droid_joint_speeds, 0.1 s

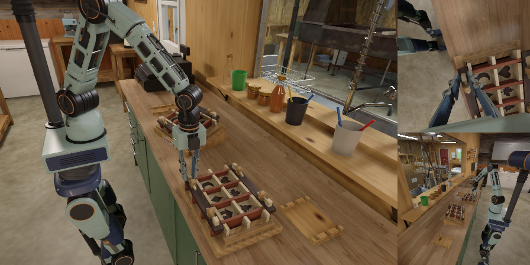R joints 50 25 5 113 -2 43 -133, 339 -317 106, 0 1 -100, 100 -1 0, 24. Torso joints 443. Base. Camera 85 -947 650, 36 79 -49, 91 -41 2

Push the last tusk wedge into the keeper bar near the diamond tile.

[0.02, -0.25, 0.03, -0.12, 0.03, 0.37, -0.02, 0.83, 0.000, 0.000, 0.000, 0.00]
